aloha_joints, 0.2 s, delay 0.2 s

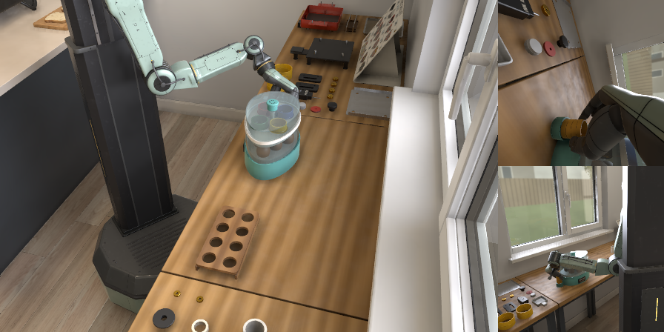R joints -78 6 97 -47 -84 17, 339 421 68, 43 -40 -81, 70 72 1, 19, tips 20 30 148, 20 82 150, 8 54 76, -14 51 67. Torso joints 727. Base. Camera 1420 -423 957, -65 42 -63, 55 83 -1
[-1.364, 0.112, 1.692, -0.813, -1.463, 0.298, 0.17, 0.020, 0.030, 0.148, 0.020, 0.082, 0.150, 0.008, 0.054, 0.076, -0.014, 0.051, 0.067, 0.727, 0.000, 0.000, 0.000]

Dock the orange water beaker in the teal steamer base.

[-1.364, 0.111, 1.680, -0.814, -1.454, 0.308, 0.04, 0.020, 0.031, 0.148, 0.020, 0.080, 0.149, 0.008, 0.054, 0.076, -0.014, 0.051, 0.068, 0.727, 0.000, 0.000, 0.000]
